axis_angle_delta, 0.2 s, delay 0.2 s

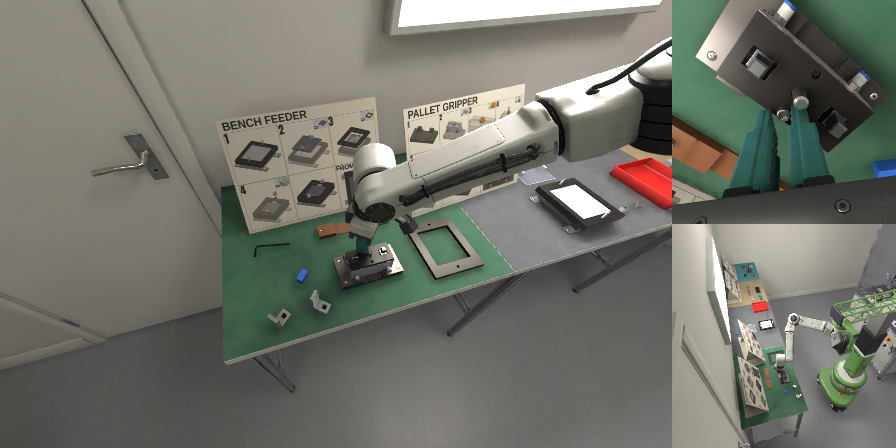R 815 -25 71, 0 0 -100, -71 71 0, 14. Base. Head -22 50. Camera 514 167 575, 59 -23 -77, -37 -93 0

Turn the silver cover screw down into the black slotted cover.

position: -0.1 0.0 0.0; rotation: 0.01 -0.04 1.00 0.8; gripper: 0.0
base: 0.0 0.0 0.0
head: -0.1 -0.1
